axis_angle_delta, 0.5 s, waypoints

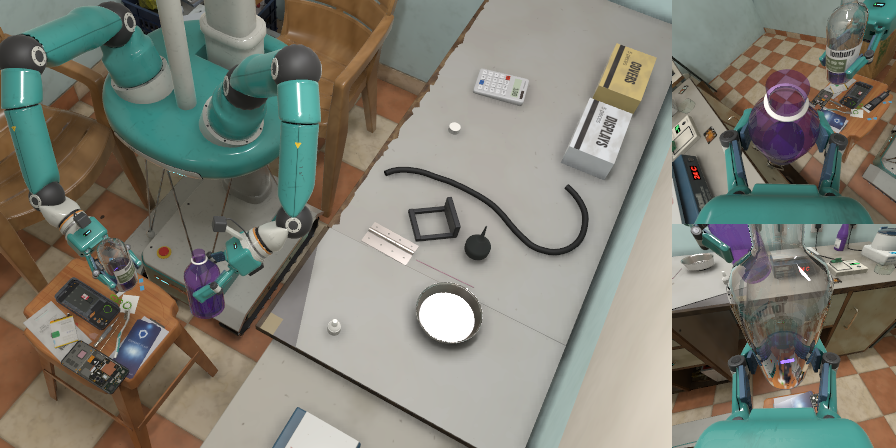R 553 200 108, 16 93 -34, 98 -17 0, 58. L 518 380 182, 71 -53 -47, -69 -64 -34, 69. Camera 995 888 1403, -51 -23 -83, -49 87 5

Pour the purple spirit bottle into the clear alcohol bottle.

right position: 0.0 0.0 0.0; gripper: 4.8
left position: 9.1 -7.8 2.2; rotation: 0.67 -0.74 -0.09 21.9; gripper: 5.8
